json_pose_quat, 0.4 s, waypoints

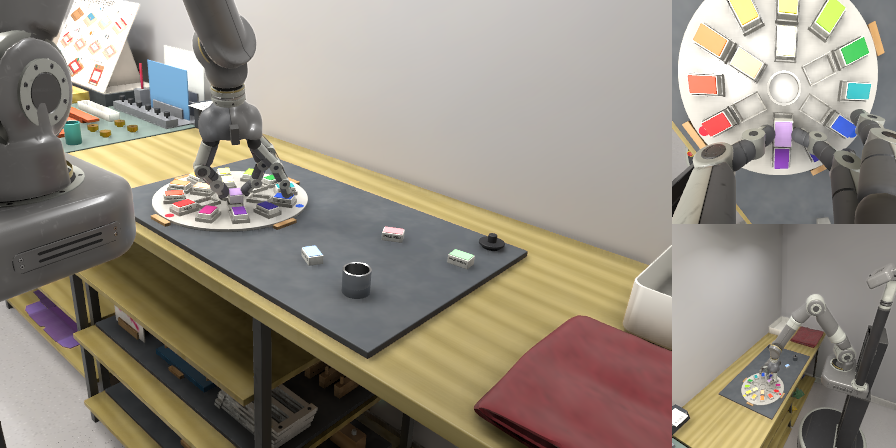R 526 159 66, 14 10 -99, 82 -57 6, 21, tips 0 -24 175, 30 95 176, 0 20 177, -30 94 176. Base. Camera -212 -668 492, 72 56 -41, 63 -77 4
{"arm": {"position": [0.526, 0.159, 0.066], "rotation": [0.011, -0.882, -0.464, -0.085], "gripper": 0.021, "thumb": [0.000, -0.024, 0.175], "index": [0.030, 0.095, 0.176], "middle": [0.000, 0.020, 0.177], "ring": [-0.030, 0.094, 0.176]}, "base": [0.000, 0.000, 0.000]}

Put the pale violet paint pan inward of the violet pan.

{"arm": {"position": [0.527, 0.160, 0.057], "rotation": [0.011, -0.880, -0.468, -0.085], "gripper": 0.006, "thumb": [0.000, -0.016, 0.173], "middle": [0.000, 0.008, 0.173]}}
